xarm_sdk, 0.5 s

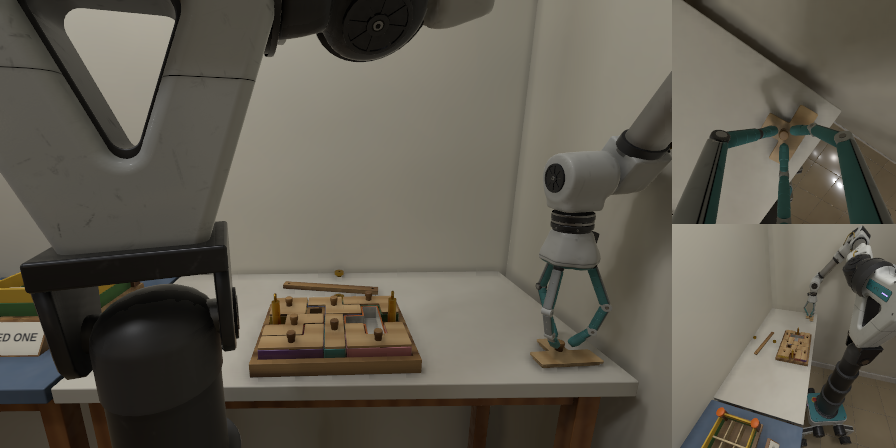R 84 -623 36, -2 -5 -100, -97 24 1, 22, tips 0 -17 200, 15 9 200, -16 9 199. Base. Camera -301 -80 382, 93 -29 -24, -30 -95 -1
arm.set_servo_cartesian([84.1, -622.9, 36.1, 179.7, -3.3, -104.2])
arm.set_gripper_position(108)
arm.move_thumb(0.0, -17.1, 199.7)
arm.move_index(14.9, 8.5, 199.7)
arm.move_middle(-15.8, 9.2, 199.4)
base.move(0.0, 0.0, 0.0)

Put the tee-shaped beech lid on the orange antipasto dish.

arm.set_servo_cartesian([83.9, -622.9, 23.2, 179.7, -3.4, -104.0])
arm.set_gripper_position(0)
arm.move_thumb(0.0, -10.1, 199.0)
arm.move_index(8.6, 5.0, 199.1)
arm.move_middle(-12.2, 6.3, 199.5)
base.move(-0.1, -0.1, 0.0)
